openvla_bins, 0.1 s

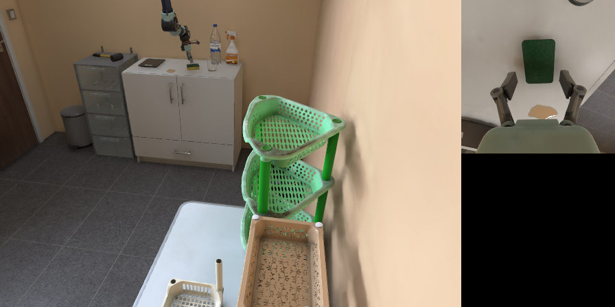R -319 -743 2644, 19 81 55, 29 49 -82, 78. Base. Camera 804, 0 -86 -52

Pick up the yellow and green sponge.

128 128 128 128 128 128 208 128 128 128
